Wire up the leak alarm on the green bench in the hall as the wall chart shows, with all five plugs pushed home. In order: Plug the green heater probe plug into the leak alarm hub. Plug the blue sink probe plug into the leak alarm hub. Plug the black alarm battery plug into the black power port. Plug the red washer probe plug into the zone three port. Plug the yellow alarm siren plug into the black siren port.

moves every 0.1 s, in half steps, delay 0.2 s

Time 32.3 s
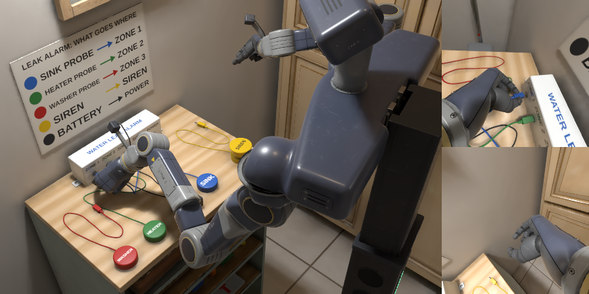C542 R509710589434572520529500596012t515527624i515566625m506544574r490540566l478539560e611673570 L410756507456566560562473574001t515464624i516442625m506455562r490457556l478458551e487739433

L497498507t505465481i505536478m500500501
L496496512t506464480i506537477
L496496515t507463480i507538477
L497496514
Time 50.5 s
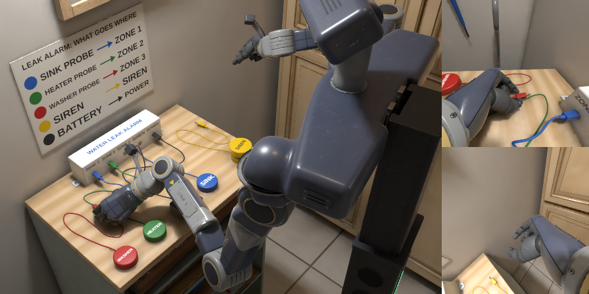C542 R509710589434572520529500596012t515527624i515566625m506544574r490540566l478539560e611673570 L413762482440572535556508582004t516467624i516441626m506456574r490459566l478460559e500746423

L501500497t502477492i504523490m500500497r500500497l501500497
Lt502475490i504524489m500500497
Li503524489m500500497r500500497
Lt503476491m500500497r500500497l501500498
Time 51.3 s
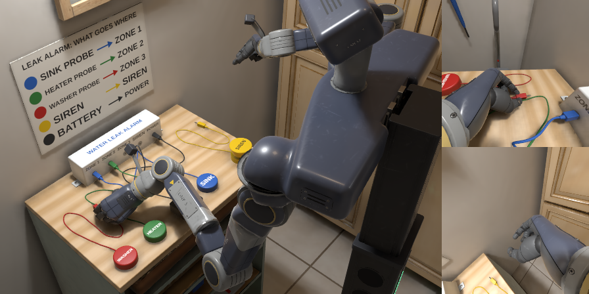C542 R509710589434572520529500596012t515527624i515566625m506544574r490540566l478539560e611673570 L413762482440572535556508582001t515466624i516444626m507456568r490459560l479460554e500746423

hold
L501502497m500500497l500499498
Lr499499498
hold
Lm500499498r499499499l500499499
hold
L502496499
L503486501
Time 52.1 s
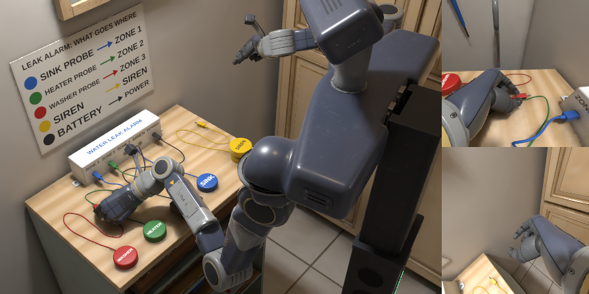C542 R509710589434572520529500596012t515527624i515566625m506544574r490540566l478539560e611673570 L413762482439572535557508582001t515466624i516444626m507455563r490458556l478458551e500746423

L506472508
L513460518
L524454535503500498500e472486522
L533454555507502495500
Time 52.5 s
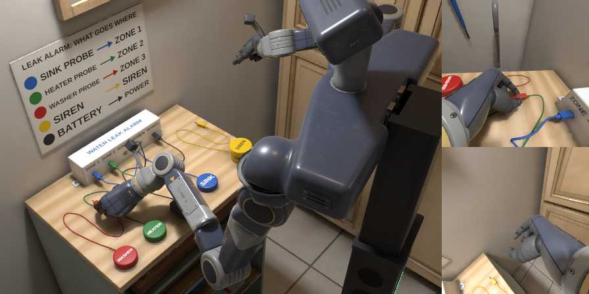C542 R509710589434572520529500596012t515527624i515566625m506544574r490540566l478539560e611673570 L414758484440572535556508582001t514466624i516444626m507455562r490458556l478458551e499746423

L541462569509504492500
L546472577509504492500
L547480579510504493500
L547488579510504493500
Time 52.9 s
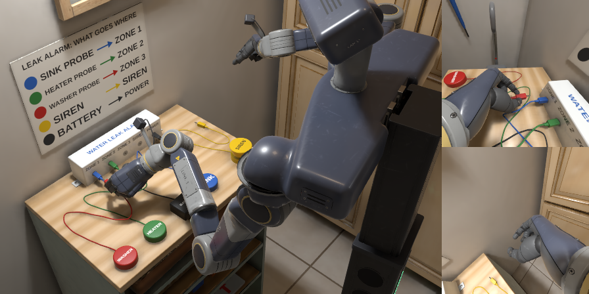C542 R509710589434572520529500596012t515527624i515566625m506544574r490540566l478539560e611673570 L421749497443572540558501581001t514466624i516444626m507455562r490458556l478458551e493742430

L545498579509504492500
L542508578509504492500
L531520566510502493500
L512532543508502494500
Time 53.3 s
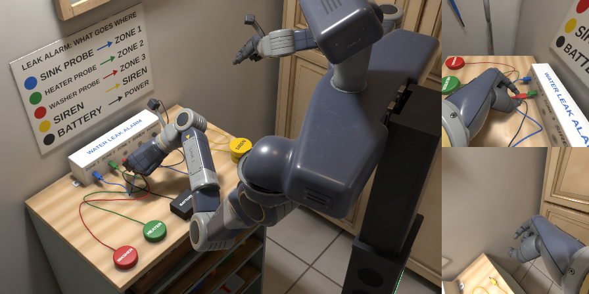C542 R509710589434572520529500596012t515527624i515566625m506544574r490540566l478539560e611673570 L431748516448572546560493580001t514466624i516444626m507455562r490458556l478458551e491737442

L499532520
L495524506503502498500
L497514499
hold
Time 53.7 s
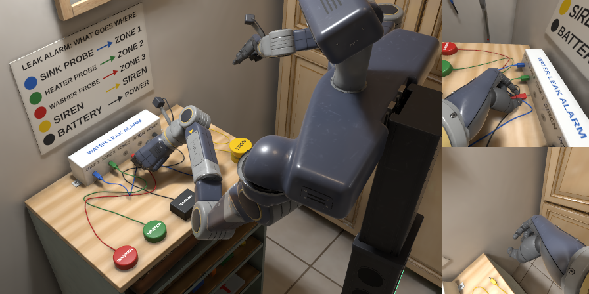C542 R509710589434572520529500596012t515527624i515566625m506544574r490540566l478539560e611673571 L434754525451572549561487579001t514466624i516444626m507455562r490458556l478458551e492735448

L501500497
hold
hold
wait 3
L501496497
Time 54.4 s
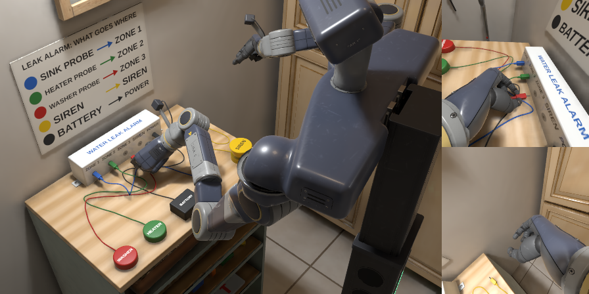C542 R509710589434572520529500596012t515527624i515566625m506544574r490540566l478539560e611673570 L434756525452572550561486578001t514466624i516444626m507455562r490458556l478458551e492735448

hold
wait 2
L494500502499496498500
L487500506499490498500
L488498508
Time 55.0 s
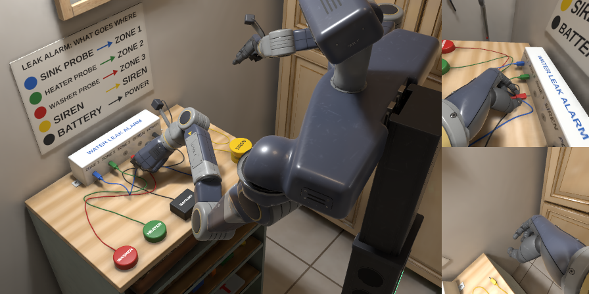C542 R509710589434572520529500596012t515527624i515566625m506544574r490540566l478539560e611673570 L433756525452572550561486578001t514466624i516444626m507455562r490458556l478458551e492735448

L492498506
L493498505
L495498503500502500500
L495498503501504502500
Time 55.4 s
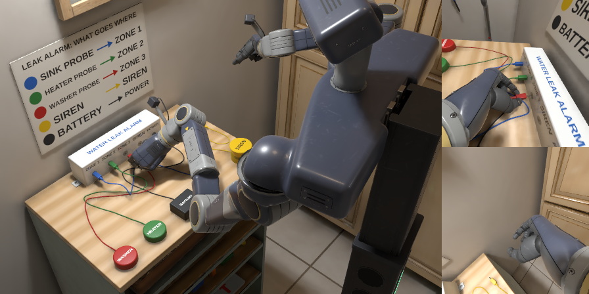C542 R509710589434572520529500596012t515527624i515566625m506544574r490540566l478539560e611673570 L431756527450573547557486581001t514466624i516444626m507455562r490458556l478458551e491732451

L495498503503506501500
L495500506503506501500
L494500509501506502500
hold
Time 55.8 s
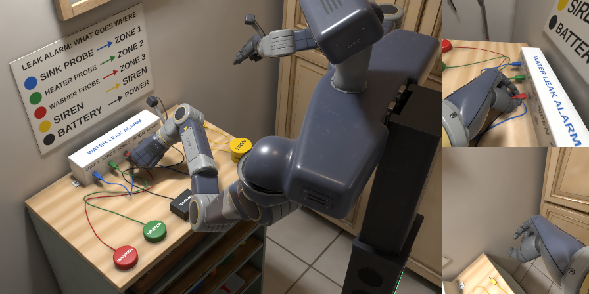C542 R510710589434572520529500596012t515527624i515566625m506544574r490540566l478539560e611673570 L430756528451572549559486579001t514466624i516444626m507455562r490458556l478458551e491732451

L499500503500502500500
L499498503
hold
Lt504472488i506528486m500500501r500499500
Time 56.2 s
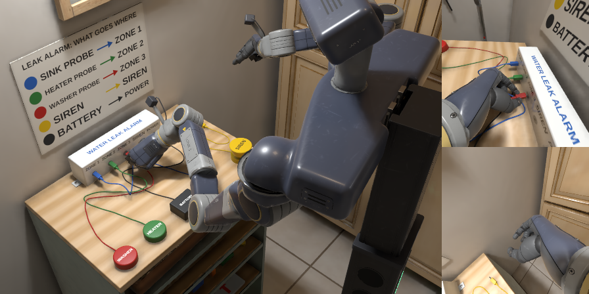C542 R509710589434572520529500596012t515527624i515566625m506544574r490540566l478539560e611673571 L429756529452572550561486578001t514465624i516444626m507455562r490458556l478458551e490732451

L497498507t506462480i508538477
L498498511t507460479i509539475
L497498514i509540475
L496498515t507461479m500500499
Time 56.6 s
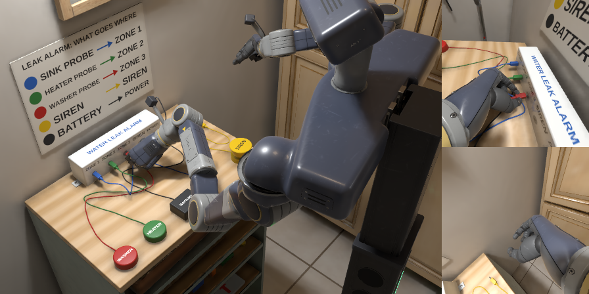C542 R509710589434572520529500596012t515527624i515566625m506544574r490540566l478539560e611673570 L429756529452572550561486578001t514465624i516444626m507455563r490457556l478458551e490732452

L494500516
L494502516
L493498515t507464481i509542474
L494494512
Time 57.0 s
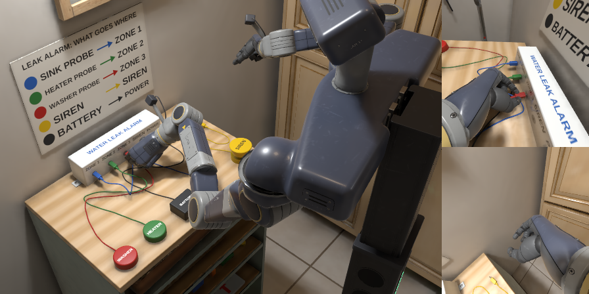C542 R510709589433572520529500596012t515527624i515566625m506544574r490540566l478539560e611673571 L429756530452572549560487579000t513462623i516442626m507455563r490457556l478458551e490730453

L495498511t508467482i510544473
L496502512
L495500513
L493498515
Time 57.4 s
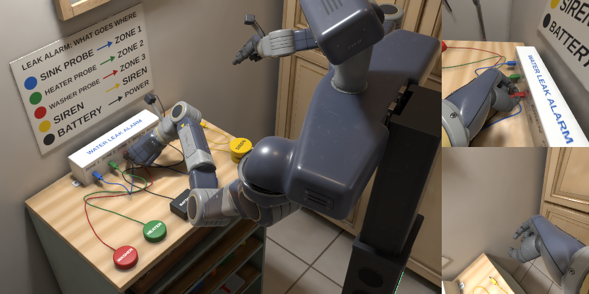C542 R509710589434572520529500596012t515527624i515566625m506544574r490540566l478539560e611673571 L428756531452573549560487579000t512460623i515440627m507455562r490457556l478458551e490730454

Lt508468483
L495498513t508466481
hold
hold
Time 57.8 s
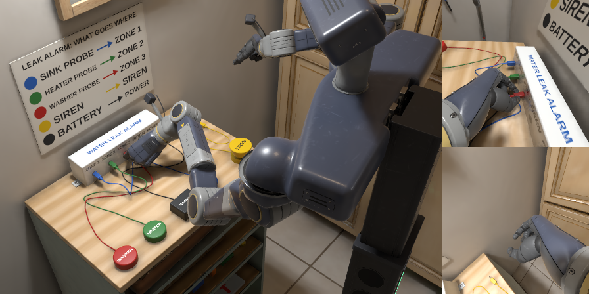C542 R510709589433572520529500596012t515527624i515566625m506544574r490540566l478539560e611673571 L428755531452573549560487579000t512459622i515439627m507455562r490457556l478458551e489729455

L496498501e492502491
L498500490t506474487i507536483
L498500490t502490496i502513496
Lt499500500i500499500
Lt499501499i499497500
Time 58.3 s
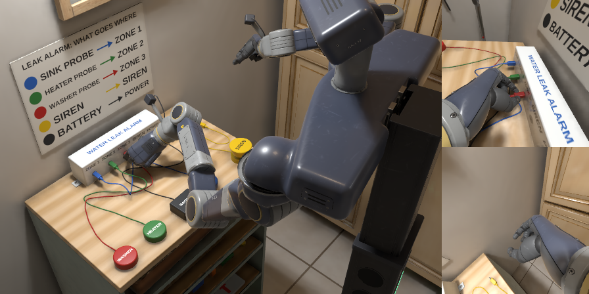C542 R509710589434572520529501596012t515527624i515566625m506544574r490540566l478539560e611673571 L428756530452572550561486578000t512461623i515440626m507455562r490457556l478458551e489730453

Lt499501500i499496500
Lt500502499i500495499
Lt502508500i500494499m500501505r500502503l501502502
Lt503510501i500497499m500501504r500503504l500501503
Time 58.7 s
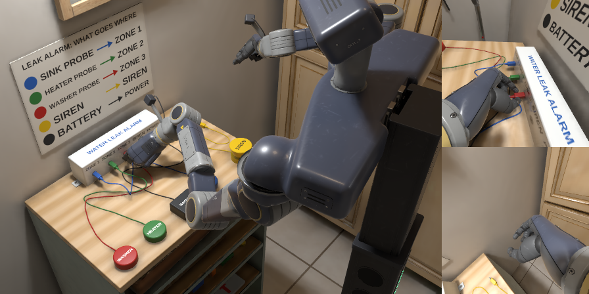C542 R510710589434572520529500596012t515527624i515566625m506544574r490540566l478539560e611673571 L428755530452572551561486578003t511464623i515436627m507455562r490457556l478458551e489731452

Lt503509502m500501508r500501505l500501504
Lt502504501i500501500m500500503r500501503l500501503
Lt501500501r500500502l501503504
Li500502500m499500502r500500502l501502503
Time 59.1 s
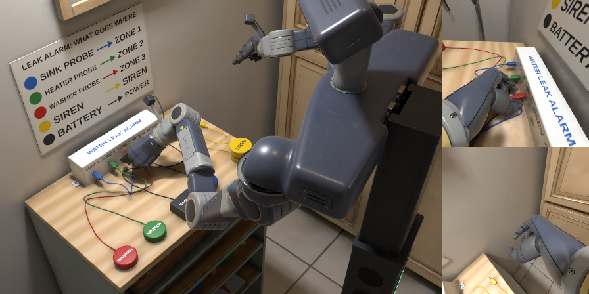C542 R509710589434572520529500596012t515527624i515566625m506544574r490540566l478539560e611673571 L428756530452572550561486578014t514474624i515432625m507456568r490459560l478459554e489731452

Lt500499500r500500502l501500504
Li500501500r500500502l501500502
Lm500500502r500500502
R499502496 L502494496m500500502r500500502l500500501
R493516486503502501500 L503478491m500500502r500500502
R482532474504504502500 L504456481m500500502
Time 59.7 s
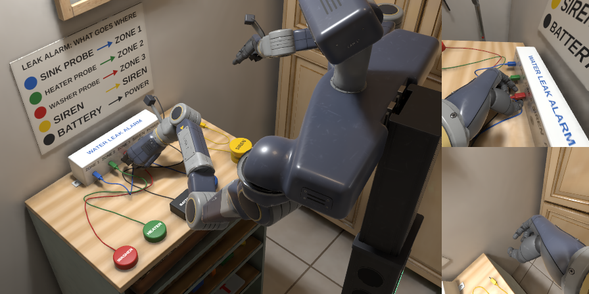C542 R509710589434572520529500596012t515527624i515566625m506544574r490540566l478539560e611673570 L428756530452572550561486578013t515473624i515433626m506457571r490460564l479461559e489731452

R470556460506506501500 L500434461500504500500m500500502
R462574449506508501500 L495420443498508501500
R459582444506508501500e390532527 L488420426498512504500
R461586447506508501500e374500522 L482428418498518504500
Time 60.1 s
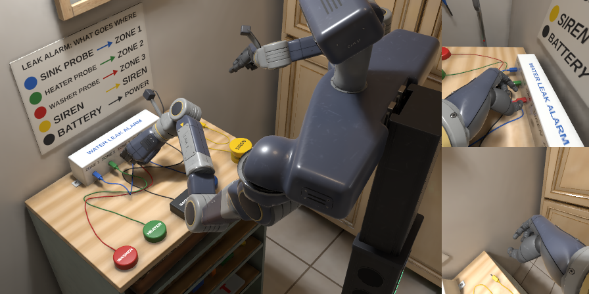C542 R506717585434571523531498595012t515527624i515566625m506544574r490540566l478539560e603678574 L428747526453572551562486577013t515473624i515433626m506457573r490460566l479461560e488732450

R466586451506508501500e361484511 L477438411496520505500
R470586457506508501500e364494497 L475442408497520507500
R477578467506508501500e387510488 L472448407497520507500
R486566476504506502500e418520484 L470452404496520505500
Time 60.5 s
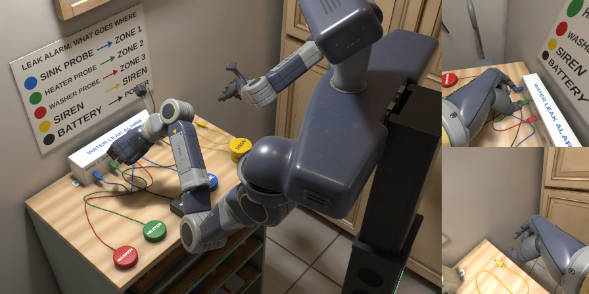C542 R497736574434569530537495593012t515527624i515566625m506544574r490540566l478539560e576680578 L425731509457572555572490569013t515473624i515433626m506457574r490460566l479461560e486736439

R493548486503504501500e448514488 L469454402496520505500
R498532494e470508492 L469458402496520505500
R501518497 L466460402498520504500
L466464405498520504500
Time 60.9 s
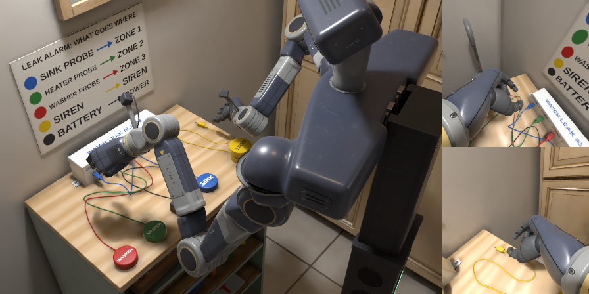C542 R493751569435567535541492591012t515527624i515566625m506544574r490540566l478539560e557683575 L418720488464572559582494557013t515473624i515433626m506457574r490460566l479461560e486740427

L471468416497518507500
R502498499 L477476431498514504500
L483482451499510503500e487494475
L489488466499508503500
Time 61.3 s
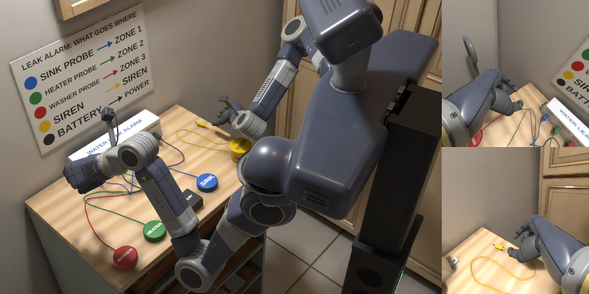C542 R493753569435567536541492591012t515527624i515566625m506544574r490540566l478539560e555684575 L411713468470572563589498545013t515473624i515433626m506457574r490460566l479461560e485740419

L495494482498504501500
hold
hold
hold
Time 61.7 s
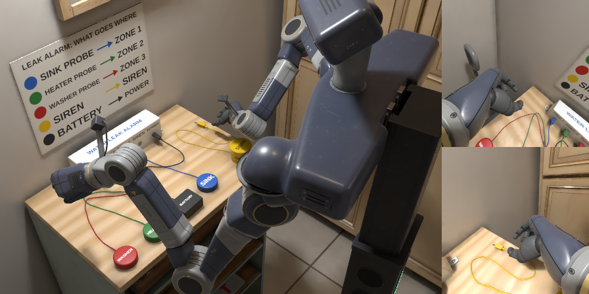C542 R493753568435567535541492591012t515527624i515566625m506544574r490540566l478539560e555684575 L408710461473572564592500539013t515473624i515433626m506457574r490460566l479461560e483739415

hold
hold
R503500501 L504500499
hold
hold
